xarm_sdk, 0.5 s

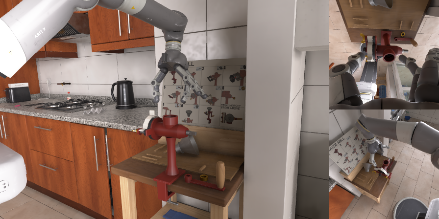R 666 -76 281, -22 -8 -97, 15 -99 5, 96, tips 0 -67 176, 30 120 161, 0 52 178, -30 124 157. Base. Camera 10 -628 389, 73 66 -18, 66 -75 -4
arm.set_servo_cartesian([665.6, -75.8, 280.9, 177.2, 13.1, 7.9])
arm.set_gripper_position(535)
arm.move_thumb(0.0, -66.8, 176.3)
arm.move_index(30.3, 119.7, 161.4)
arm.move_middle(0.0, 52.3, 178.0)
arm.move_ring(-30.3, 124.2, 157.0)
base.move(0.0, 0.0, 0.0)

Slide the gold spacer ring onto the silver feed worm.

arm.set_servo_cartesian([683.8, -108.8, 260.9, 178.0, 16.3, 8.1])
arm.set_gripper_position(325)
arm.move_thumb(0.0, -50.0, 175.3)
arm.move_index(30.3, 124.6, 156.6)
arm.move_middle(0.0, 29.6, 159.6)
arm.move_ring(-30.3, 124.1, 157.1)
